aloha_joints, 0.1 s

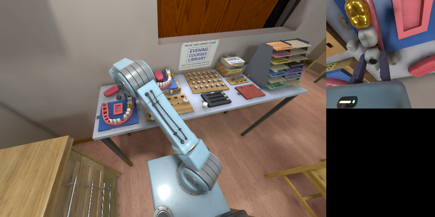R joints -34 47 -13 75 -8 69 8, 611 277 982, 0 0 -100, 13 99 0, 31. Torso joints 552. Base. Head -14 51. Camera 14 166 1534, 61 -16 -78, -25 -97 0
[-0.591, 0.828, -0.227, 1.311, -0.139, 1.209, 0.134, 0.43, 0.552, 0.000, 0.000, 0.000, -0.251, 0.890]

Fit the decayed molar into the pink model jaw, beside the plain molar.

[-0.589, 0.844, -0.224, 1.320, -0.127, 1.180, 0.142, 0.35, 0.552, 0.000, 0.000, 0.000, -0.251, 0.890]
